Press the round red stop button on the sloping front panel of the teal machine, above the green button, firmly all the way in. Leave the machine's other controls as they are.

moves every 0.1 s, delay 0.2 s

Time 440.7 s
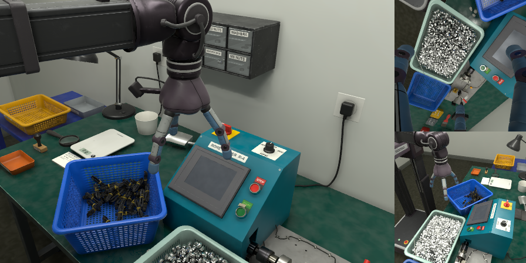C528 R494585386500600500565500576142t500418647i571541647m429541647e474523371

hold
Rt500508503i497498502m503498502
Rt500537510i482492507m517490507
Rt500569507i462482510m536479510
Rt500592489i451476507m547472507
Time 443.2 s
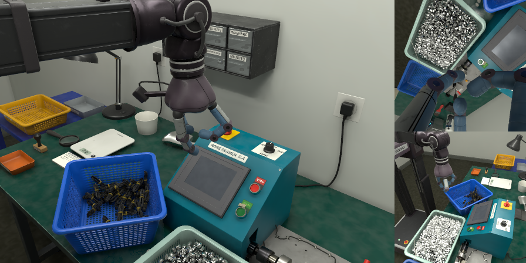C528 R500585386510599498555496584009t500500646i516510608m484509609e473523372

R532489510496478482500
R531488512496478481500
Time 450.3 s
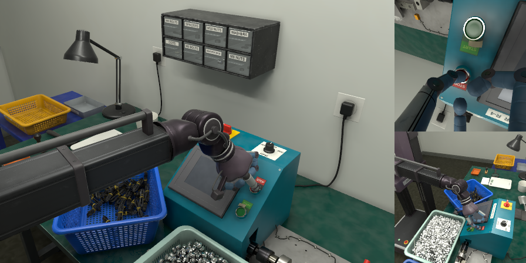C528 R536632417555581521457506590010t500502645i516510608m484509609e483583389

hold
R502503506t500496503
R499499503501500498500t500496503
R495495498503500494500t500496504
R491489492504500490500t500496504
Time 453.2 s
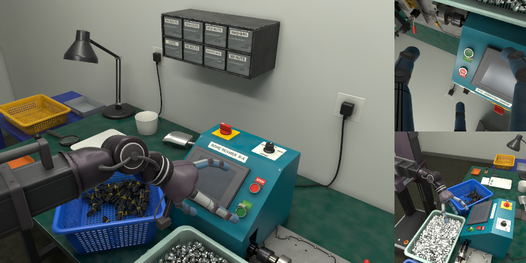C528 R510623395571564528458507591140t500420648i567539647m433539648e447583361

hold
Ri501500500
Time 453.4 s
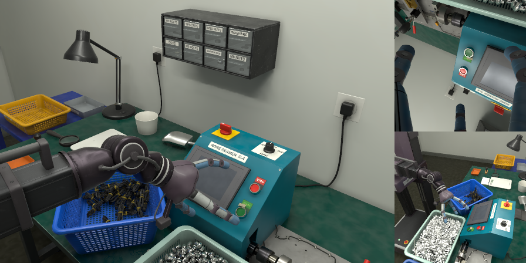C528 R510623395571564528458507591142t500418647i569541647m431540647e447583361

hold
hold
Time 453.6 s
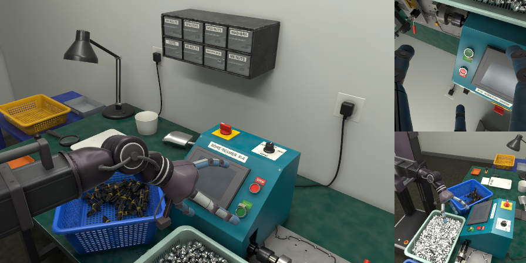C528 R510623395571564528458507591142t500418647i570541646m430541647e447583361

hold
hold
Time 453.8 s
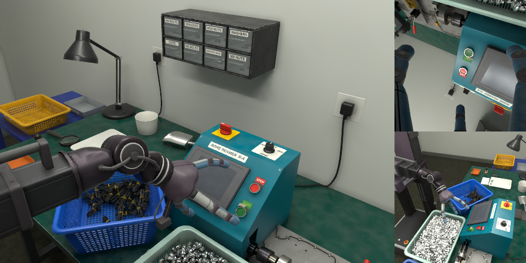C528 R510623395571564528458507591142t500418647i571541646m430541647e447583361

hold
hold
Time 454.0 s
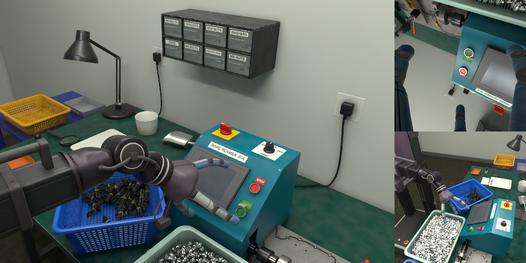C528 R510623395571564528458507591142t500418647i571541646m430541647e447583361

hold
hold
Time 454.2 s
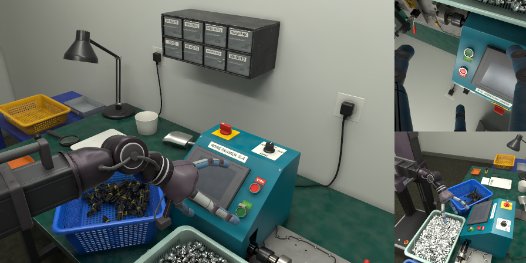C528 R510623395571564528458507591142t500418647i571541646m430541647e447583361

hold
hold
